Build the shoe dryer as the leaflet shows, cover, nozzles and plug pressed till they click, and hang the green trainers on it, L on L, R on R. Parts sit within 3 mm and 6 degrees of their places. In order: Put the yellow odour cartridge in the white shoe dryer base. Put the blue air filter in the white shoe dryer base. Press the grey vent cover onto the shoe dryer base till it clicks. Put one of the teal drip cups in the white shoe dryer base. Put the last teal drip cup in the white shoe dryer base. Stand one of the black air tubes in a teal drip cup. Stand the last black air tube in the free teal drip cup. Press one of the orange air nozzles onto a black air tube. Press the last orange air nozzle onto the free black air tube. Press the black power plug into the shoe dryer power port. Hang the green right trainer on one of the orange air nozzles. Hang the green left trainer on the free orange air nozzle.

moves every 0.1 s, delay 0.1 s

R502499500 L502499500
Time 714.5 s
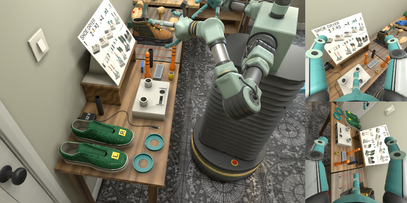C547 R566645543433541438426466558142t500418647i571541647m429541647e617667630 L515627475433533567554461574142t500582647i571459647m429459647e573636375

B500503502
B500510506
B501521511
B501532517
B501542522
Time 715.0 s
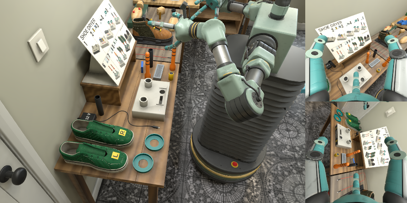C547 R563645538434541437425466556142t500418647i571541647m429541647e613667626 L514626469432534565553461576142t500582647i571459647m429459647e573636370

B501550527
B502556530
B502561533
R501499501 B501564534
B501565535
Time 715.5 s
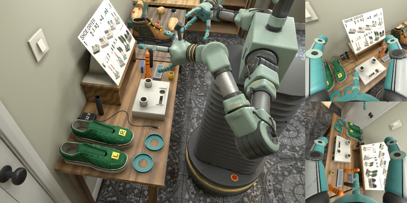C547 R549645506440541431420466549142t500418647i571541647m429541647e590667598 L505627433426534559546461580142t500582647i571459647m429459647e575636340

B501564535
B501562533
L502498501 B501557530
B501550527
B501542523
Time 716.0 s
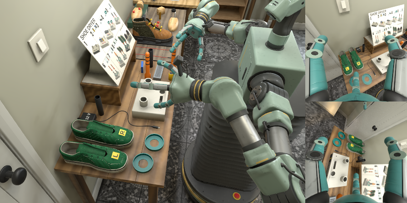C547 R535645464449542425414466539142t500418647i571541647m429541647e565667561 L501627386420533550536460585142t500582647i571459647m429459647e581636303

B501533518
B501523513
B501512507
hold
hold
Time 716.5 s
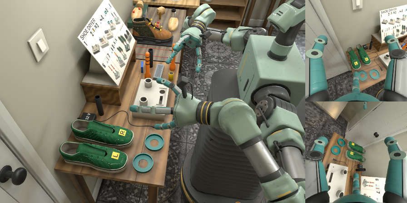C547 R530645444454542422412466534142t500418647i571541647m429541647e555667543 L501627364417533545531460586142t500582647i571459647m429459647e586635286

hold
hold
hold
hold
hold
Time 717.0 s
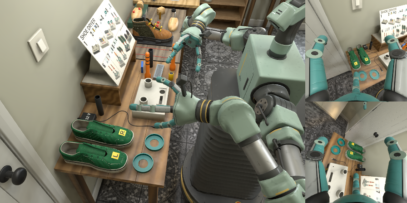C547 R530645444454542422412466534142t500418647i571541647m429541647e554667542 L501627365417533545531460587142t500582647i571459647m429459647e586636286

hold
hold
R501502501 L502502501
R501509500e500511500 L501509500e499510500
R501517500e500520500 L501518500e500517500
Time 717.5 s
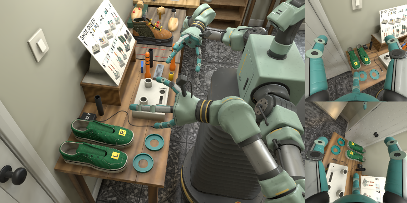C547 R530646445454541422412466534142t500418647i571541647m429541647e554667543 L501627365417533545531461587142t500582647i571459647m429459647e585636286

R502524500e500526500 L502524500e501523500
R501523501e499526500 L502523500e502522500
R502517501e499520500 L502517500e502516500
Le502508500
hold
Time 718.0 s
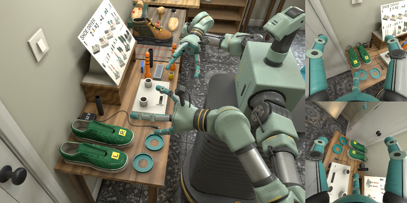C547 R530654444454542422412466534142t500418647i571541647m429541647e554676542 L501636365417534545531460587142t500582647i571459647m429459647e585645286

L502499501
hold
hold
hold
R501499508499503496500t500503500i497499500m503499500 L502485500503500494500t500497500i497502500m503502500
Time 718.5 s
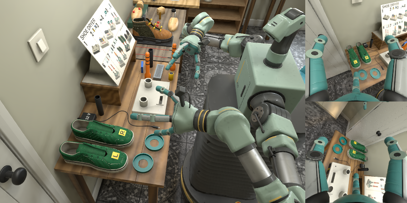C547 R530655444454542422412466534142t500418647i571541647m429541647e554676542 L501636365417533545531460587142t500582647i571459647m429459647e586646286

R501499518497506492500t500512500i490494500m510494500 L502474503506500488500t500488500i490506500m510506500
R501499533494512484500i490494500m510494500 L506481515509500480500t500493502i491505503m509505503
R501498547492516478500t500510499i491495499m509495499 L511503531511500475500t500499500i499500500m501500500
R500498555491520473500t500506499i491495499m509495499 L514529544512499471500t500500499i498501499m502501499
R499498558491521470500t500505500i490494500m510494500 L515545550513499470500i500500499m500500499
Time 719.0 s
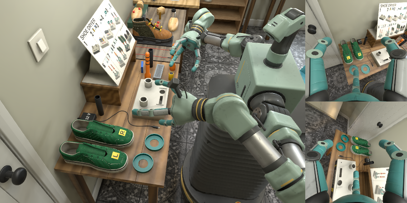C547 R530655453452544424413480545122t500431647i560534647m440534647e559677548 L502632368424545548522449583131t500574648i563463648m437463648e590627289

R500499558490522470500t500505500i490494500m510494500e536499528 L516554552512498469500t500497499i498501499m502501499
R500501557490522470500t500507500i489494500m511494500 L517557553512498469500t500495501i494503501m506503501
R501509554490523470500t500508500i490494500m510494500 L517557553511497468500t500485502i480512502m520512502
R500517549490523471500t500508500i489494500m510494500 L517557553510497468500t500497501i497502501m503502501
R501529543490524472500t500509500i490494500m510494500 L517557553509496468500t500503499i506497498m494497498
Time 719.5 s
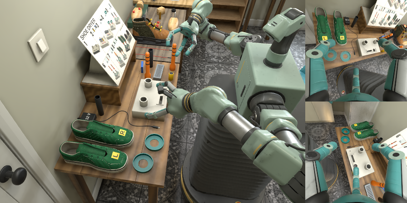C547 R530656478450555433435527571089t500442646i543525647m457525647e575676559 L510656391450567555489432573106t500564648i551470649m449470649e580611299

R500538538490525474500t500509500i490494500m510494500 L517558553509496468500i511494498m489494498
R501545534490527475500t500509500i495497500m509495500 L517558552508495468500e434493544
R501547533490528476500t500512500i496498500m504498500e541521509 L517558552508495468500e431503546
R501547532490528476500t500512500i496498500m503498500e539520506 L517558552507495468500e429513549
R501547533490529476500t500504500i499499500m501499500e537519504 L517558552506495468500e430524550
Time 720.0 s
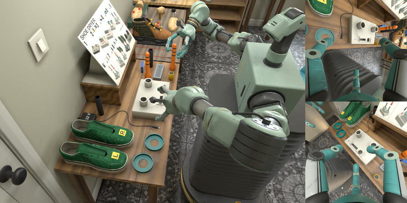C547 R530671493449563441473553580064t500455646i533519647m468518647e592683565 L517678411476577559458437565124t500570647i561465647m439465647e556604316

R500547533490529477500t500505499i489494497m511494497 L516557551505495468500e432535548
R501547533490530478500t500503500i499499500m501500500 L515554548504495470500e439545543
R501547533490531479500t500506499i494496498m506497498 L512543539503496476500e452546533
R501547532490531480500t500513497i487492496m512493496 L509531527502497483500
R501547531490530482500t500501501i503502501m497502501 L506516515501498491500
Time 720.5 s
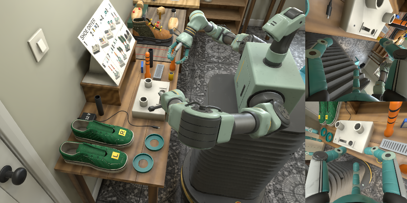C547 R530693508449572453530567568046t500466646i526515645m475515645e608690566 L524702432508577563429460558124t500570647i561465647m439465647e531616336

R501546528491528484500 L504507506501499496500
R501543520494520488500t500494502
R501538511497512493500
R501527504499505497500
R501515500
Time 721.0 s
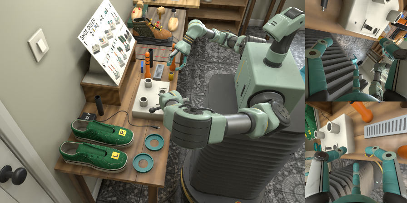C547 R530711518449576460560565547052t500465647i530517647m471517647e618697564 L525705435511576564426464556124t500570647i561465647m439465647e527621339

R501506500
hold
R501500499
hold
hold
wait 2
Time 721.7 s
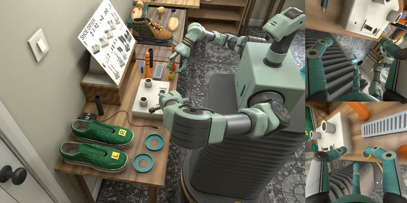C547 R530714518449576461561564547053t500465647i530517647m471517647e620700563 L525705435511576564426464556124t500570647i561465647m439465647e527622339

R502497498 L502498498
hold
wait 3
R499502501
R497507503e498507496
R497515504
